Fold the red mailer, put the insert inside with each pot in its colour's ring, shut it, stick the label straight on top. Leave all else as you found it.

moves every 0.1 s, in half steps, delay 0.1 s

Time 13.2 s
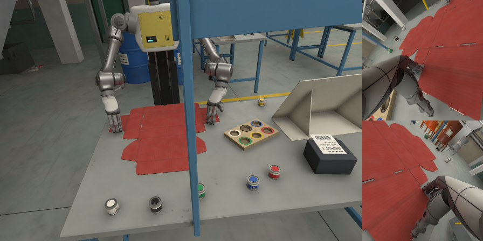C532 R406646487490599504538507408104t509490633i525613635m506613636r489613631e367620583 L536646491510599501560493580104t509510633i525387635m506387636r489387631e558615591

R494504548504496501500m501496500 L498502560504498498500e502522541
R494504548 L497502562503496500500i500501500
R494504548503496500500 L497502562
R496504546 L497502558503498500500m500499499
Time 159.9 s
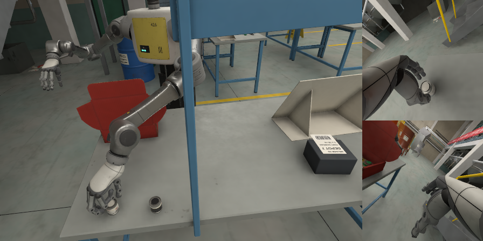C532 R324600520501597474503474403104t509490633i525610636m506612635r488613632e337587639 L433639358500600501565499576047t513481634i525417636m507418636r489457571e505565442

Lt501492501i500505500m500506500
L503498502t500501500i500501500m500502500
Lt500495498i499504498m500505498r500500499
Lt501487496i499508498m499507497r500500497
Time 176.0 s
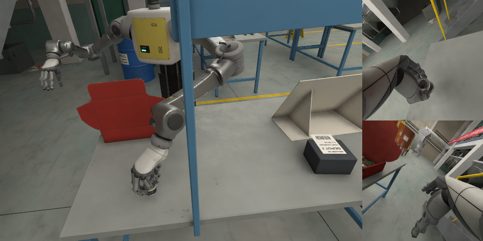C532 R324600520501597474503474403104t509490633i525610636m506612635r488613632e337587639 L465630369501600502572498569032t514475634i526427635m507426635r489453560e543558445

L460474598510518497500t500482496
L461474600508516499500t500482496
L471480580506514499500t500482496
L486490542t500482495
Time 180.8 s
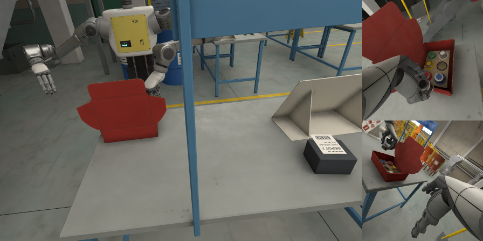C532 R326600506514597478554474420104t509490633i525610636m506612635r488613632e273587613 L457613482503598518571485569032t514475634i526427635m507426635r489453560e542549549

L400490498504512501500t496482495
L399496495504510501500t496482495
L409512495504506501500t496482495
L431538496503502502500t496482496
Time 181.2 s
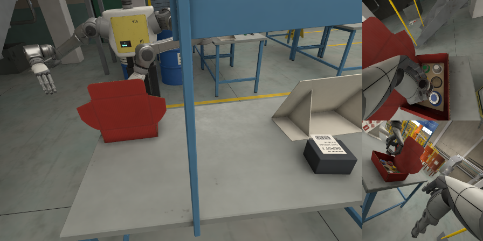C532 R326600506514597478554474420104t509490633i525610636m506612635r488613632e273587613 L435612481505597522576482562032t514475634i526427635m507426635r489453560e527550538

L458546499t496482496
L484528501499500502500t496482495
L500508503t496482495
Lt496482495
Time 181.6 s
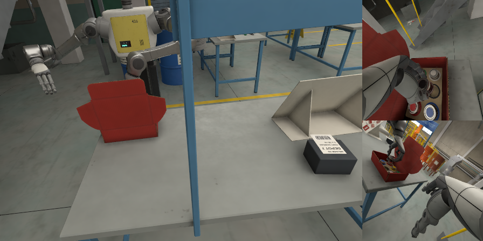C532 R326600506514597478554474420104t509490633i525610636m506612635r488613632e273587613 L427619480504597524577482561032t514475634i526427635m507426635r489453560e518555534

Lt496482495
Lt496482495
Lt496482495
L503498502t496482495
Lt495482495
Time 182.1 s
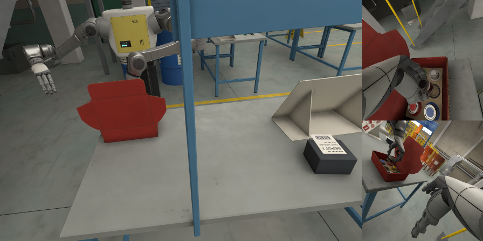C532 R326600506514597478554474420104t509490633i525610636m506612635r488613632e273587613 L428619481504597523577482562032t514475634i526427635m507426635r489453560e518556534

Lt495482495
Lt495482495
Lt495482495
L503502502t495482495
L501532506t495482495e491516498
L498566509t495482495e487534501
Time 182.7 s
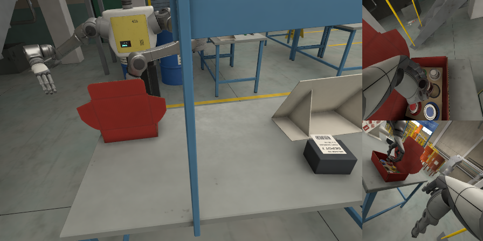C532 R326600506514597478554474420104t509490633i525610636m506612635r488613632e273587613 L428620481504597523577482562032t514475633i526427635m507426635r489453560e518556534

L498580509t495482495
L501570506t495482495
L503544500500500500500t495482495
L499516494t495482495
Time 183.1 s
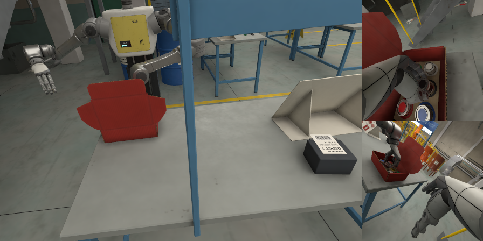C532 R326600506514597478554474420104t509490633i525610636m506612635r488613632e273587613 L428636481504597524577482561032t514475633i526427635m507426635r489453560e516564535

L500506500489500502500t495482495
L502508507478500503500t495482496
L505512514474500505500t495482495
L505516514476500505500t495482495
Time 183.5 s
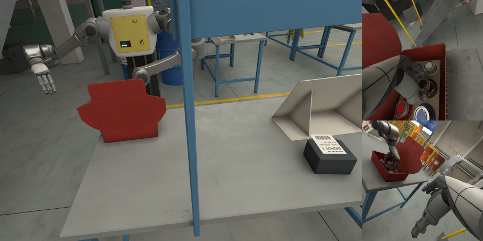C532 R326600506515597478554474420104t509490633i525610636m506612635r488613632e273587613 L427638481503599514577489563032t514475634i526427635m507426635r489453560e518567536

L503512510485500504500t495482495
Lt495482495
L500498503t494482495
Lt494482495
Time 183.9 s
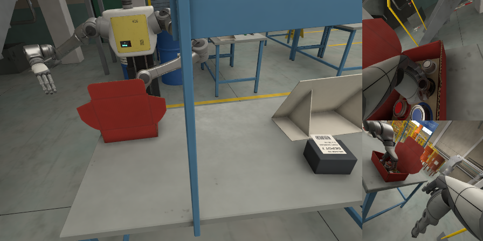C532 R326600506514597478554474420104t509490633i525610636m506612635r488613632e273587613 L427640482501600505577496563032t514475633i526427635m507426635r489453560e521573540

R507496500 Lt495486497i499506499m500507498
R535492483492494497500 Lt498495499i500502499m500503499
R566486464488488493500 L503496502t500501500i500499500m500499500
R583478452484488491500 L502496501
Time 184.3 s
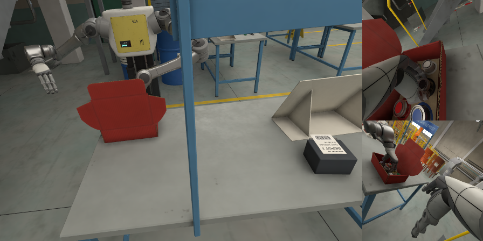C532 R331599504517596476556471422104t509490633i525610636m506612635r488613632e274588611 L427640482501600505577496563034t514476634i526427635m507425635r489453560e522573540

R586474451483490490500 L502490501i500499500m500499500
R584468453483492490500 L503454500t500501500i500499500m500499500
R585462456484492488500e546540424 L505412496499502502500t500502500i500497500m500498500
R584456457484494488500 L512390497495506506500t499506500i500492500m500493500r500501503
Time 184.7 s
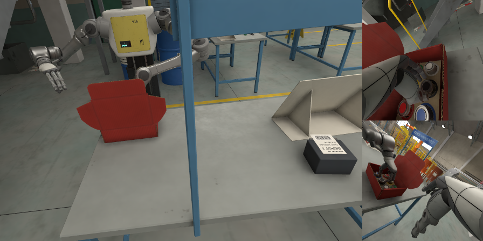C532 R349594492525591467559459430104t509490633i525610636m506612635r488613632e280595597 L428634482500600505577496563037t514477634i526425635m507424636r489453560e522570540

R584454460484498488500 L522390501494512511500t499509500i500489500m500490500r500501505e539428504
R583452462484500488500 L541398508493518517500t498511500i500488500m500488499r500501506
R583452462485502487500 L559412514492520521500t498511500i500489500m500489499r500501506
R584452463485504487500 L583442522492522521500t498511500i500489500m500489500r500501505
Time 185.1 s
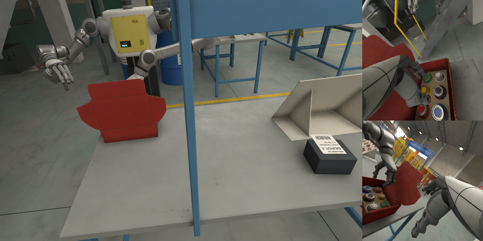C532 R366584482533585458556447437104t509490633i525610636m506612635r488613632e291602581 L433612482491600500583507555059t512487634i526412635m507412635r489454566e531556541

R586454464486506489500 L601474525493522520500t498511500i500489500m500489500r500502504
R586456464486508489500 L609506523494520515500t499508500i500492500m500492500
R586458464486510489500 L608528522495520514500t499504500
R586464464486514489500e616538447 L602546520496520512500r500500501
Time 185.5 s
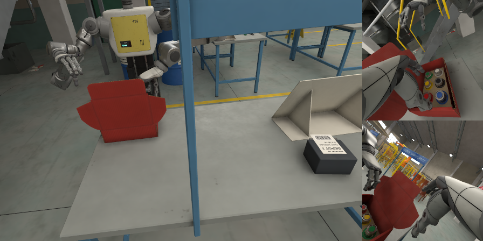C532 R384575474537577448548436440104t509490633i525610636m506612635r488613632e307608566 L453608486479598496589521541084t510500634i526399635m507399635r489457571e548550555

R589470464486516489500e628538455 L594554514496520512500
R593482462486518489500 L562552493497520508500
R593494462484520491500 L527542473498520506500
R590512459484522491500 L517530463499520504500
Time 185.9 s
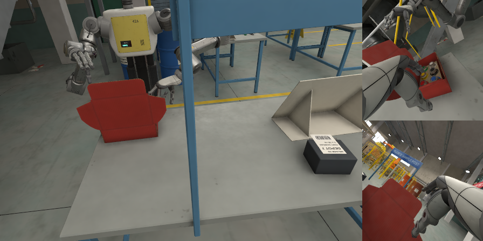C532 R403569464536569437536427441104t509490633i525610636m506612635r488613632e332615556 L469618486471596497592529527085t510500634i526399635m507399635r489456571e554558564

R585528458486524492500e616528511 L526518465499518502500
R587532462486526492500e591514508 L521508481499512502500
R586528464486526492500e580504502 L508500496500504500500
R557518477489518494500e554500500
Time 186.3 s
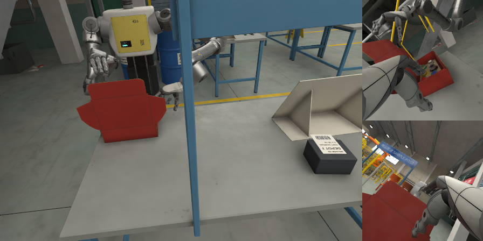C532 R422574455528560425521420443104t509490633i525610636m506612635r488613632e357620556 L473622480468595500593532517085t510500634i526399635m507399635r489456571e549565560

Re522500501
hold
hold
hold
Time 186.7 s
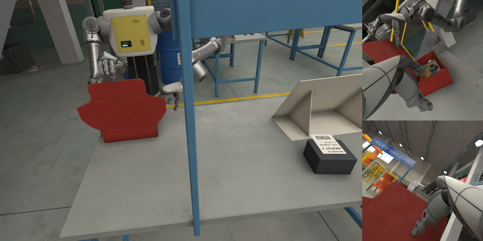C532 R427575452524557422517418445104t509490633i525610636m506612635r488613632e363621556 L473622480469595500594531517085t510500634i526399635m507399635r489456571e549565559

hold
hold
R495498504 L496498502
hold
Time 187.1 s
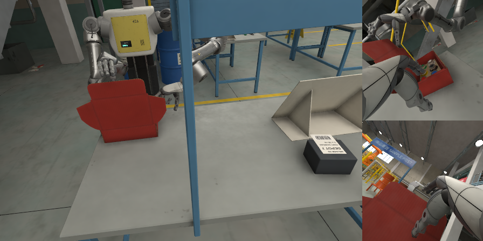C532 R427575452524557422517418445104t509490633i525610636m506612635r488613632e363621556 L474622480469595500593531517085t510500634i526399635m507399635r489456571e549565559

hold
R496498502
hold
Le494512498
L496498502e488544506
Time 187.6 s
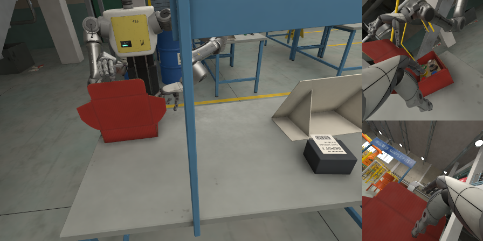C532 R427575452524557422517418445104t509490633i525610636m506612635r488613632e363621556 L473622480469595500594531517085t510500634i526399635m507399635r489456571e548565559

Le481572513
Le472584511
Le463586510
Le454586508
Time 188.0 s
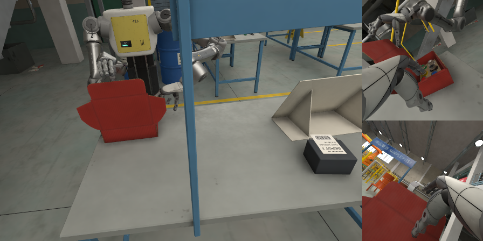C532 R427575453524557422517418445104t509490633i525610636m506612635r488613632e363621556 L473622480468595500593531517085t510500634i526399635m507399635r489456571e546577562

Le444584506
Le434580501
Le428574497
L496498502e419568492
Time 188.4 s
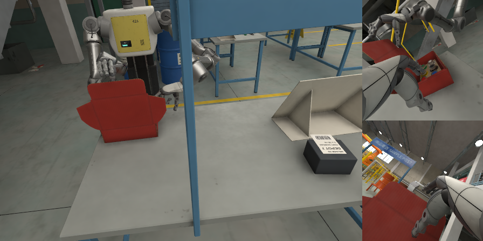C532 R427575452524557422517418445104t509490633i525610636m506612635r488613632e363621556 L473622480468595499593532517085t510500634i526399635m507399635r489456571e535595565

Le412560488
L496498502e421544486
Le452520487
hold
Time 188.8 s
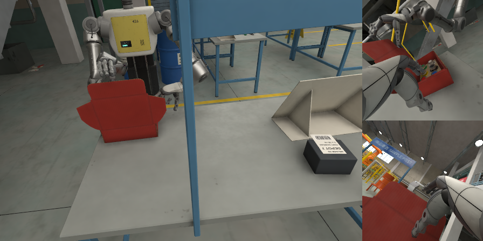C532 R427575452524557422517418445104t509490633i525610636m506612635r488613632e363621556 L473622480468595499593532518085t510500634i526399635m507399635r489456571e519608564

hold
hold
Li500499500m500499500
Lt500503500i499496500m500497500r500501506
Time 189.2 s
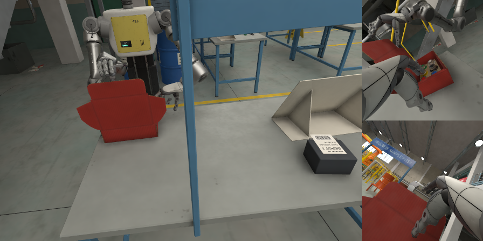C532 R427575453524557422517418445104t509490633i525610636m506612635r488613632e363621556 L473622480468595500593531517085t510500634i526399635m507399635r489456571e517609564

Lt499506500i499494501m500494501r499497530
Lt499508500i499495501m500491501r497467555
Lt499507499i500493499m500492500r496436551
Lr499440528
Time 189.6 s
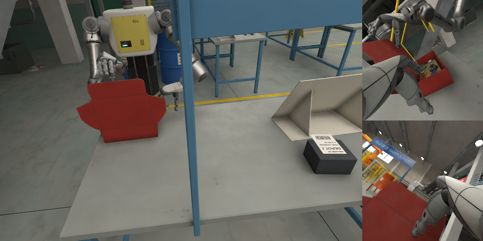C532 R427575453524557422517418445104t509490633i525610636m506612635r488613632e363621556 L473622480469595500594531517101t509508634i525392636m507391636r487441619e517609564

Li500497499r503468505
Lr503485498
Lt500499501r501494498
R498510499e490498497 L498516503t501493501i500502500m499504500r500500498
